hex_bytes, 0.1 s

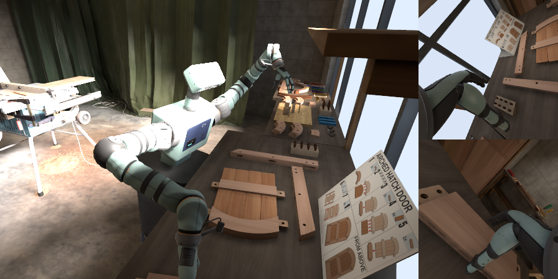R -39 598 382, 0 100 0, -13 0 -99, 81, tips 13 -14 102, 18 92 103, 3 92 104. L 382 294 1239, 0 100 0, -61 0 79, 81, tips 13 10 103, 18 -89 104, 3 -90 105. Base. Camera 641, 1 43 90, 100 -1 0

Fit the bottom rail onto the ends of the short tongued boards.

80080383D80080080000080081F8068007F08078007E27FB800800800800800800000800800800800800800800800800800800800
